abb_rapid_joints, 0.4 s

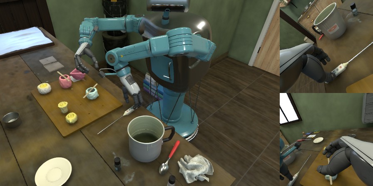R joints 104 48 -74 110 78 -40 81, 606 -45 164, -7 82 -57, 100 9 0, 37, tips 15 21 124, 24 72 125, 6 73 125. L joints 139 15 -124 95 109 -100 164, 541 174 53, 0 -1 -100, 13 -99 0, 38, tips 15 -20 125, 24 -73 125, 6 -73 125. Torso joints 105. Camera 962 714 656, -51 -59 -62, -76 65 1
T_ROB_R: MoveAbsJ [103.9,48.3,-73.9,110.3,77.8,-40.5,80.9], vmax, fine, tool0;
T_ROB_R: g_MoveTo 36.7;
T_ROB_R: Set_thumb [15.3,20.8,124.5];
T_ROB_R: Set_index [23.9,72.2,125.1];
T_ROB_R: Set_middle [6.1,72.8,124.9];
T_ROB_L: MoveAbsJ [139.4,14.6,-123.8,94.9,108.7,-100.5,163.6], vmax, fine, tool0;
T_ROB_L: g_MoveTo 37.5;
T_ROB_L: Set_thumb [15.0,-20.2,124.9];
T_ROB_L: Set_index [24.2,-72.9,125.2];
T_ROB_L: Set_middle [5.9,-72.6,125.2];
Set_torso [105.0];

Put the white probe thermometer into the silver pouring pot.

T_ROB_R: MoveAbsJ [103.8,48.3,-73.9,110.4,77.8,-40.5,81.0], vmax, fine, tool0;
T_ROB_R: g_MoveTo 36.9;
T_ROB_R: Set_thumb [15.5,20.4,124.5];
T_ROB_R: Set_index [24.0,72.4,125.1];
T_ROB_R: Set_middle [6.1,73.0,124.9];
T_ROB_L: MoveAbsJ [139.8,13.8,-123.6,95.5,109.8,-100.3,164.6], vmax, fine, tool0;
T_ROB_L: g_MoveTo 36.6;
T_ROB_L: Set_thumb [15.0,-20.6,124.2];
T_ROB_L: Set_index [24.2,-73.6,125.1];
T_ROB_L: Set_middle [5.8,-72.6,125.2];
